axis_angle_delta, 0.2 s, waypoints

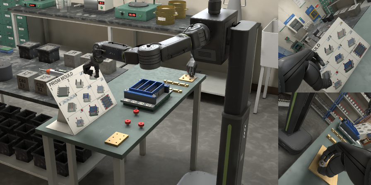R 323 -469 825, 0 0 -100, 0 100 0, 20, tips 12 23 104, 20 57 105, 5 56 105, -8 34 55, -18 32 50. L 533 403 1081, 0 -1 -100, -97 26 0, 11, tips 14 -23 91, 14 -56 92, 6 -37 62, -8 -34 56, -18 -33 50. Base. Camera -555 1891 1815, 44 -80 -41, -88 -48 -1

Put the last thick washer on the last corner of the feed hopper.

right position: 0.0 0.0 -0.2; rotation: -0.97 -0.16 -0.15 0.1; gripper: 1.3; thumb: 0.0 0.4 0.0; index: 0.0 -0.4 0.0; middle: 0.0 -0.5 0.0; ring: 0.0 0.0 -0.1; little: 0.0 0.0 -0.1
left position: 0.0 0.0 0.0; gripper: 1.1; thumb: 0.0 0.0 0.0; index: 0.0 0.0 0.0; middle: 0.0 0.0 0.0; ring: 0.0 0.0 0.0; little: 0.0 0.0 0.0
base: 0.0 0.0 0.0
